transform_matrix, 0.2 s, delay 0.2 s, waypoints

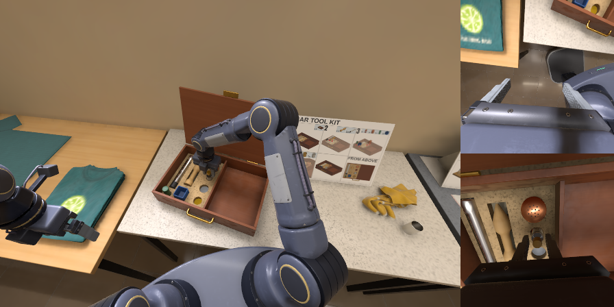R 524 -35 66, 1 0 -100, -56 -83 0, 34. L 272 331 301, 0 0 -100, -34 -94 0, 110. Base. Head -14 50. Camera 48 -17 766, 62 -16 -77, -24 -97 0
right matrix: 0.830 -0.558 0.006 0.524 -0.558 -0.830 -0.002 -0.035 0.007 -0.001 -1.000 0.066; gripper: 0.034
left matrix: 0.939 -0.343 -0.001 0.272 -0.343 -0.939 0.001 0.331 -0.001 -0.001 -1.000 0.301; gripper: 0.110
base: 0.000 0.000 0.000
head: -0.243 0.873

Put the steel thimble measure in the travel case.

right matrix: 0.830 -0.558 0.005 0.492 -0.558 -0.830 -0.002 -0.095 0.006 -0.001 -1.000 0.112; gripper: 0.041
left matrix: 0.942 -0.337 0.001 0.272 -0.337 -0.942 -0.001 0.331 0.001 0.000 -1.000 0.301
base: 0.001 0.000 0.001
